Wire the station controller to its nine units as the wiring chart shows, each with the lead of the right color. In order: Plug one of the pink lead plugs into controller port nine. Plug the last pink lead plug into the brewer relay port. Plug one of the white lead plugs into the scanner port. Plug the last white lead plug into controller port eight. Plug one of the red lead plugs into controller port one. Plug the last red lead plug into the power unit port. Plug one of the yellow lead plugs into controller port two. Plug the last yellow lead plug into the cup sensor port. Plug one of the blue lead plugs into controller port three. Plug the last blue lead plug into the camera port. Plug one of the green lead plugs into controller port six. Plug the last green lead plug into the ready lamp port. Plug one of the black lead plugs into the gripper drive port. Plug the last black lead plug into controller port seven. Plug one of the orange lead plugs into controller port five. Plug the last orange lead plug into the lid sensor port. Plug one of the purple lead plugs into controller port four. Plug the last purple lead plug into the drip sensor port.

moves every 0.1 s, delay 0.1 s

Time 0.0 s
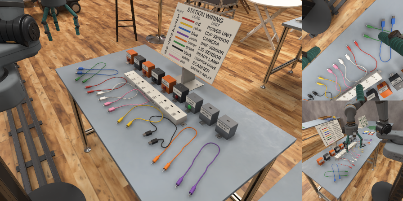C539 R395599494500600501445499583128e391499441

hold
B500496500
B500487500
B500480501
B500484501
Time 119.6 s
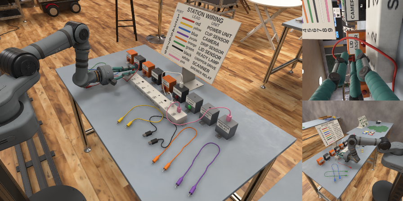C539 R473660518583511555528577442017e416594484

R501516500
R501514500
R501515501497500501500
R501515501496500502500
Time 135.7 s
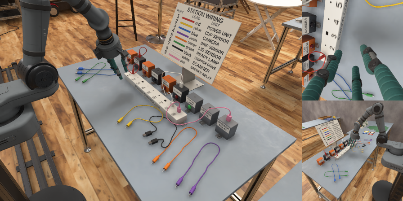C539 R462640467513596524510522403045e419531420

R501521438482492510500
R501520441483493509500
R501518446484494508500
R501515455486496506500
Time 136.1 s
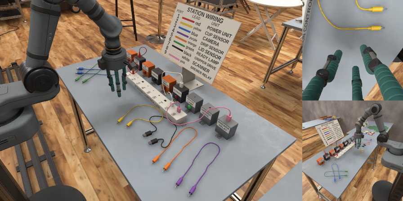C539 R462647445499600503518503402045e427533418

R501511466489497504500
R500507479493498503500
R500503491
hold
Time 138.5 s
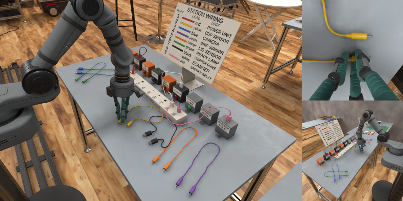C539 R466674430494599489524490403017e448548425

R500489501
R501477503501500499500
R506465511503502497500
R512460521506505494500
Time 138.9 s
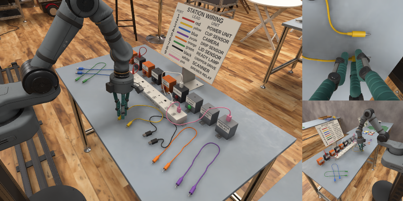C539 R467667431496599490524491403017e445545423

R519464534509507489500
R523471544512509486500
R525476549514510484500
R526479547515511483500
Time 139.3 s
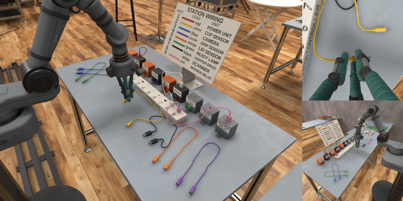C539 R477651449515599506510505401017e432536421

R524482543516511482500
R521484538516510482500
R514488530513508486500
R508492522510506490500
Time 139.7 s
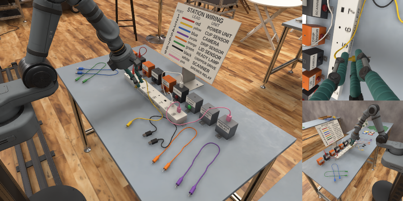C539 R485645464538590522500524403017e426534425

R506494516508505491500
R506493515508506491500
R505492517510507488500
R505492519513508485500e480512518
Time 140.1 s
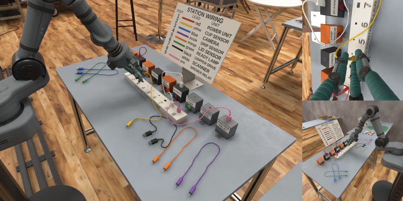C539 R488642472551580530496537407017e418536433

R502492516514508483500e486515515
R499494512515507482500e493518514
R491497510516506482500e498523514
R482500509516504482500
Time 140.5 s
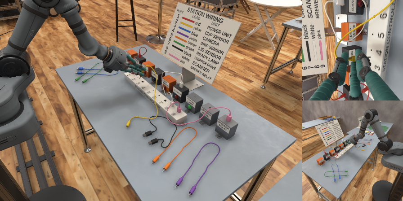C539 R487639480574554540500560420017e413545442

R472504508515500482500e499543512
R464507508515497482500
R463514515513496483500
R468522527511495485500
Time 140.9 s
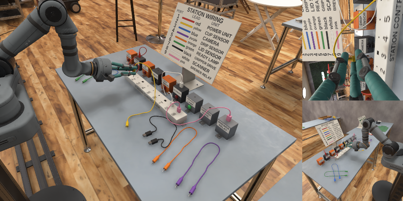C539 R473641485583524551519574435017e412566446

R485527537507496490500
R503527541
R515522538
R519517530
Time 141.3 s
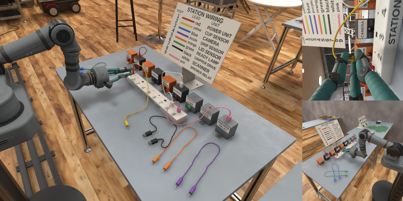C539 R472651499583512555529576441017e410583456

R518511520e502509510
R515507513
R509503506
hold
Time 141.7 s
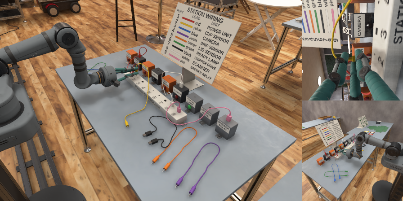C539 R479655507583512555528576441017e411588461

hold
R500500500
hold
R501502500501500500500
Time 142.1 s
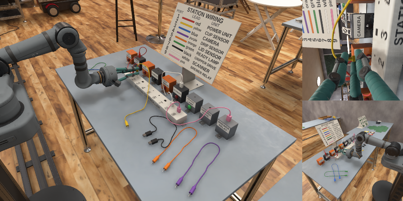C539 R479655508582513555528575441017e412588461

R502503499502500500500
R502504499
R501505500
R500507501
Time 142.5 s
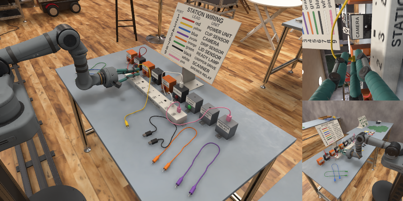C539 R480657507583512555528576442017e412590461

R500509501
R500507500
hold
hold
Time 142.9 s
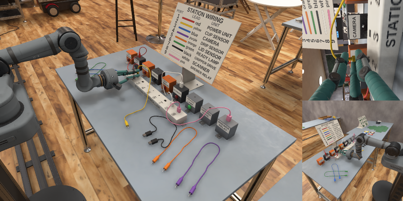C539 R480659507582511555529576442017e413593462

hold
R500508500499501502500
R500513500
R500515500499500503500
R501517500
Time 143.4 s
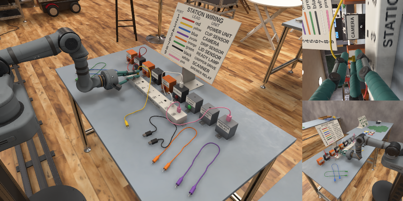C539 R480660507583511555528577442017e413594462

R500517500499500502500
R500514500498500501500
R500514501496500503500
R501513501
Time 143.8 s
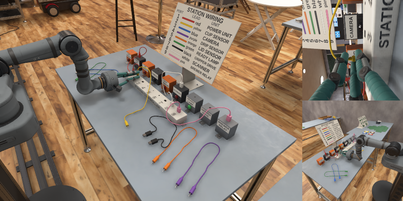C539 R480661507583510556530576443017e413596462

R500507500498501503500
R500502500500501502500
R500500499
hold
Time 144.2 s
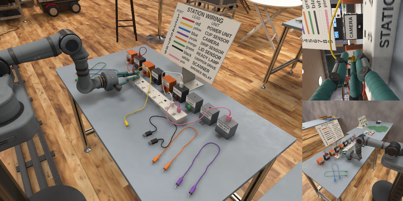C539 R480661508583511555528576442017e413595462

hold
hold
hold
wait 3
R499501499500500500512
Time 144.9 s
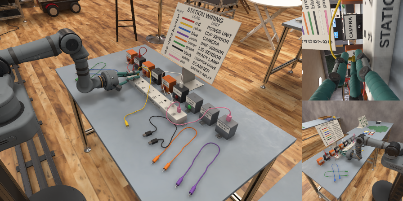C539 R480661508583512555528577442017e413594462

hold
R500500499
hold
hold
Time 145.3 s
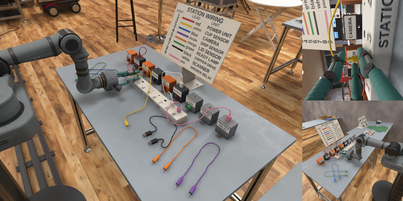C539 R480661507583512555528577442029e413595462

hold
R495499497
R486496490
R477486485501500501516
R473471482
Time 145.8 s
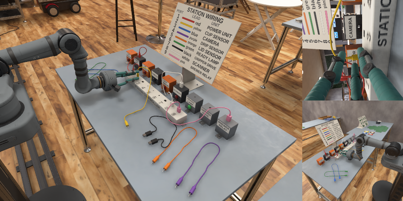C539 R477660505583512555528576442029e412593461

R479466481508503508500
R491471482519508519500
R502480486526512526500
R507489489529513529500
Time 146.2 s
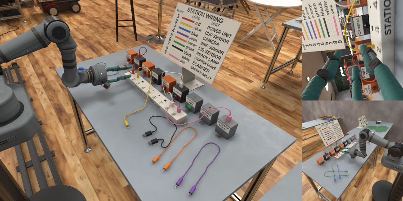C539 R469648497583517553513587452045e405578456

R509494490529513529500
R509496490528514529500
R508497489528515528500
R507498489527516528500
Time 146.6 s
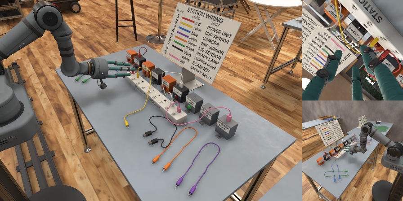C539 R473645492582533546462593501045e402561451

R506499488526516528500
R506499487526518528500
R505499486525520528500
R504499486524520527500
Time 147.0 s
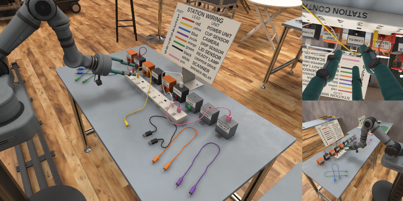C539 R475644487577549542436560547045e402551446

R504499485523522526500
R503500484522524526500
R502500483521525526500
R501501481520526525500
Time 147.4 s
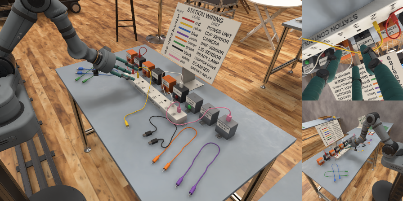C539 R476644480568564536444513582045e402544441

R501502480518528524500
R500502479517529524500
R499502478516530523500
R498503477514532522500
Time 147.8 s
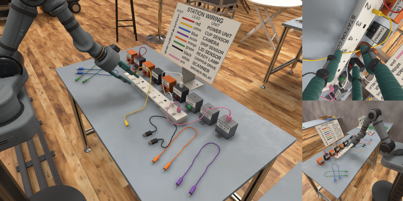C539 R476644471556577529485474596045e405538437

R498503477512532520500
R497503477511531518500
R496504476509531517500
R496505474508534517500
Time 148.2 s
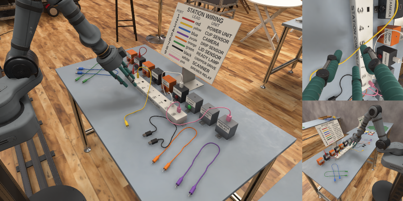C539 R475645462546586521532461586045e409534433

R495505473507536516500e516496488
R494505472506537515500e512498492
R494505470504538514500e508501496
R492506470502539512500
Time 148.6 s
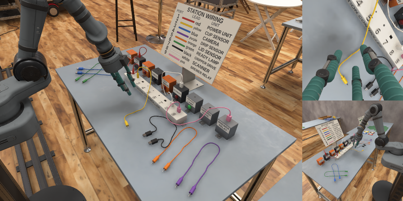C539 R473647450533594510579467552045e415533428

R492506469500539510500
R492506468499540509500
R493505468498539509500
R493505471498536508500
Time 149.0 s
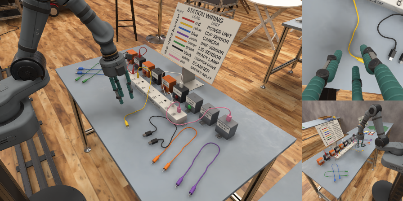C539 R469650435517599496598483489045e419535427

R494505475497531506500
R495504481497523504500
R496502487498516503500
R498501494499508502500
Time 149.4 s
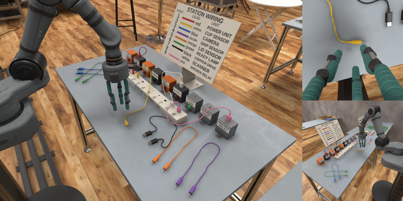C539 R467652425505599489586490450045e424537425

hold
hold
R500500500
R501503500500499500495
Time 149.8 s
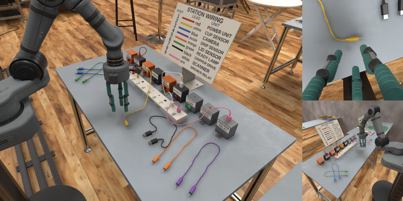C539 R466652425503599488584491447045e424537425

R506513502500496500500
R511524504500494500500
R512531505500493500500
R511531504500493499500
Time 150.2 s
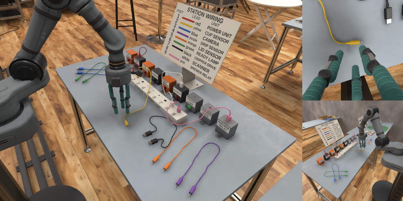C539 R469657425503599488587491451040e429540426

R508527502500495499500
R504523500
R503517499
R501512499501500499495
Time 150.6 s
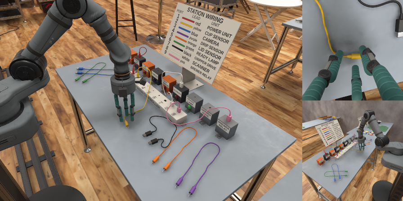C539 R472670426504599488590491457040e438548428

hold
hold
hold
R500501499
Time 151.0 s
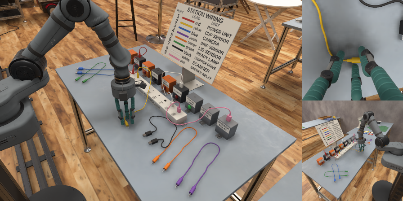C539 R473673426505599489590491457035e439549428

R499502499
R498503499500500500465
hold
hold
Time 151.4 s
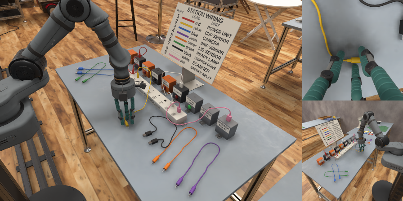C539 R473673426505599489590491457034e439550428

hold
hold
hold
hold
